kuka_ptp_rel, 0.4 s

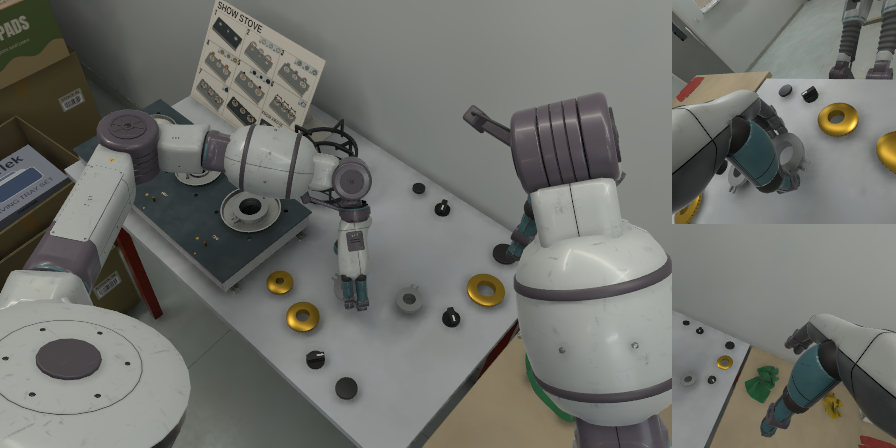R joints 136 36 -51 95 72 -115 48, 718 -171 582, 0 0 -100, 100 0 0, 119, tips 21 -14 152, 30 130 154, 6 130 155. L joints 119 49 -96 95 125 -73 -82, 676 165 60, 0 -1 -100, 49 87 -1, 66, tips 22 -14 153, 30 -99 155, 6 -100 154. Torso joints 365. Base. Camera 188 -366 1183, 40 48 -78, 77 -63 1

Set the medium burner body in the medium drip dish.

L: PTP_REL {A1 0.33, A2 0.26, A3 0.38, A4 0.29, A5 0.13, A6 -0.49, A7 0.38}
L: GRIP(50.9)
